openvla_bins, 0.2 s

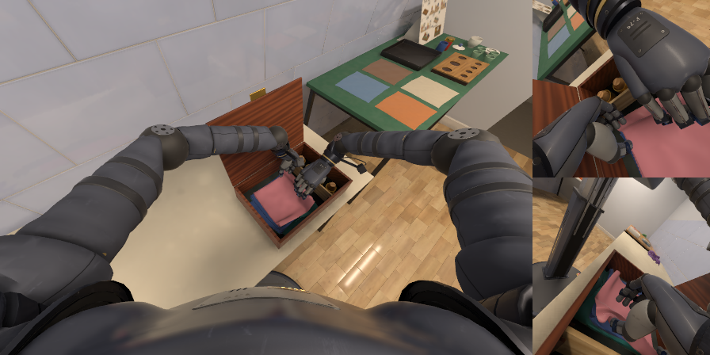R 156 60 717, -19 66 73, -75 38 -54, 29, tips 15 25 124, 21 69 125, 4 69 125, -13 70 122, -27 72 110. L 78 -21 769, -20 66 72, -75 37 -55, 29, tips 15 -25 124, 21 -69 125, 4 -69 125, -12 -70 121, -28 -71 109. Base. Head 0 57. Camera 709, 0 -54 -84

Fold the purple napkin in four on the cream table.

131 124 125 128 128 128 90 128 127 128 128 129 128 128 128 128 128 128 128 128 128 128 131 124 125 128 128 128 90 128 129 128 128 126 128 128 126 128 128 127 128 128 126 128 128 128 128 128 128
